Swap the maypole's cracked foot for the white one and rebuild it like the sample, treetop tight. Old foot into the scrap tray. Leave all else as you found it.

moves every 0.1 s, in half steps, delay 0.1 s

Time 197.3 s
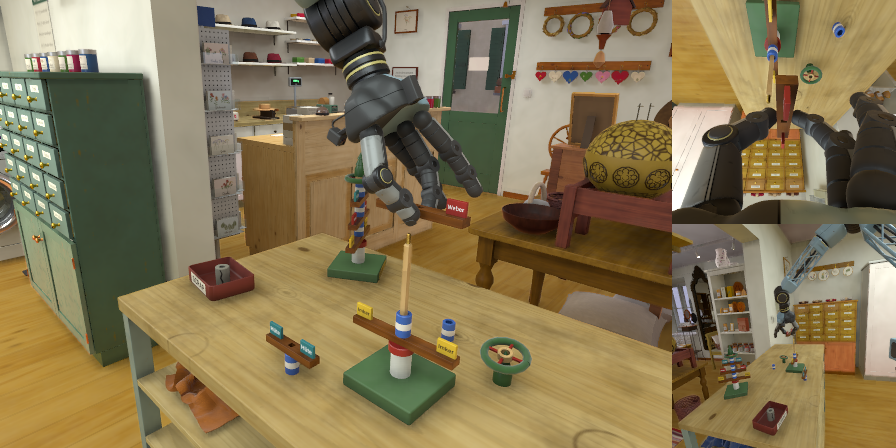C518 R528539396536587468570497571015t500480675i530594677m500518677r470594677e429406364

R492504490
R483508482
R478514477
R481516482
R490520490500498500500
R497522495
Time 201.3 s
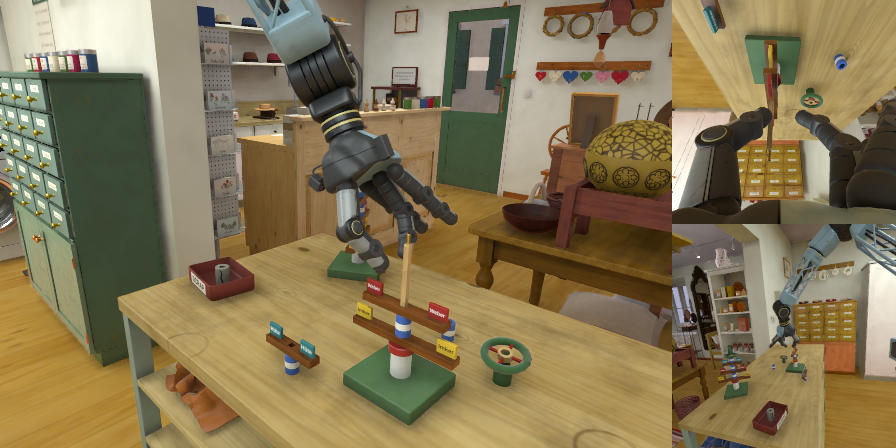C518 R522558403537587469570496572031t500471676i530624657m500526678r470623659e435413372

R582538563e559574534
R584542561e558578536
R582546559500500498500e554584537
R573558553e550586538
R557576542e546588537
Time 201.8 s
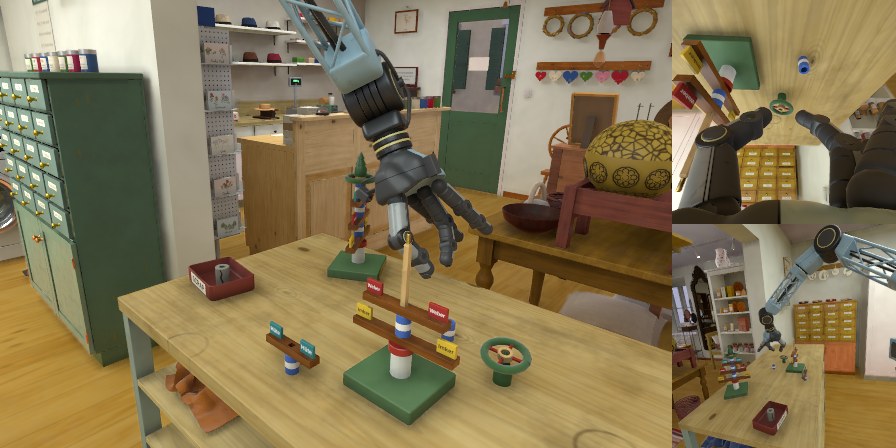C518 R542568418536588468570497571031t500471676i530624657m500526678r470623659e449431380

R538586526
R518586512
R506568503
R500546500
R500524498
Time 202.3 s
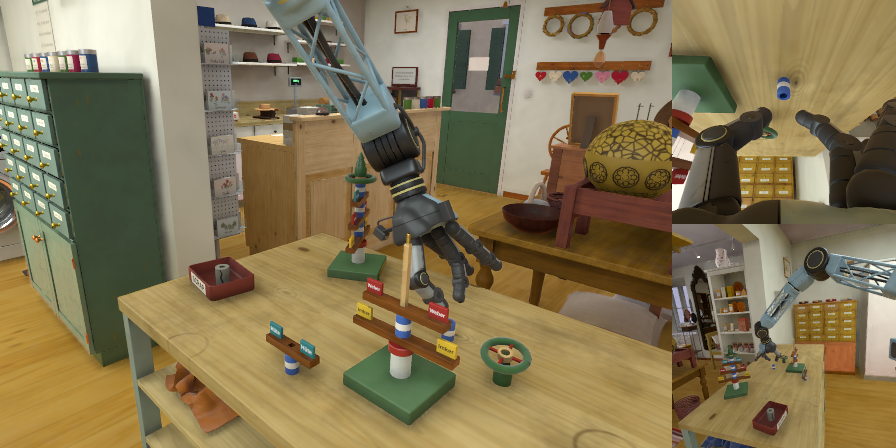C518 R549587423536587468570497571031t500471676i530624657m500526678r470623659e458450388

R498510500
hold
hold
hold
R500510500
